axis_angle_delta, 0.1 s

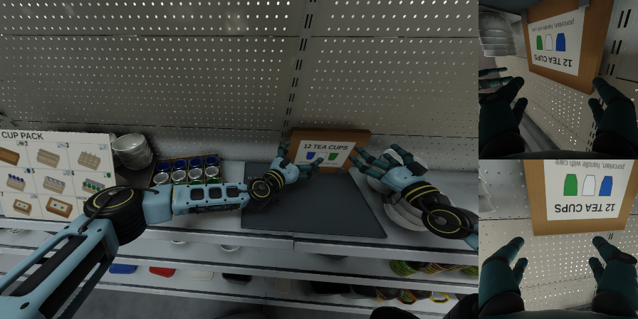R 445 -481 206, 100 -4 1, 4 100 0, 100, tips 18 -58 131, 19 58 131, -19 58 131, -19 -58 131. L 501 -277 174, 58 -81 0, 81 58 0, 100, tips 19 58 131, 19 -58 131, -19 -58 131, -19 58 131. Base. Head -8 42. Camera 134 -15 523, 73 -11 -67, -15 -99 0

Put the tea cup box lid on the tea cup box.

right position: 3.2 -0.9 -5.9; rotation: 0.20 0.80 0.57 0.8; gripper: 10.0; thumb: 0.0 0.0 0.0; index: 0.0 -0.1 0.1; middle: 0.0 0.0 0.0; ring: 0.0 -0.1 0.0
left position: 1.9 -0.6 -3.8; rotation: 0.32 0.07 0.94 0.3; gripper: 10.0; thumb: 0.0 0.1 0.0; index: 0.0 0.0 0.0; middle: 0.0 0.0 0.0; ring: 0.0 0.0 0.0
base: 0.0 0.0 0.0
